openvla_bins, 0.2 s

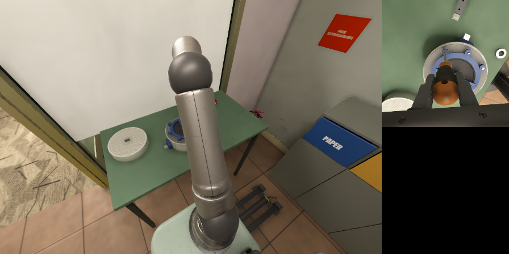R -18 -186 762, 0 68 73, 85 39 -36, 31. Base. Camera 723, 0 -68 -73

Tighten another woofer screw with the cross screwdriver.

128 126 126 128 128 128 50 128 128 128
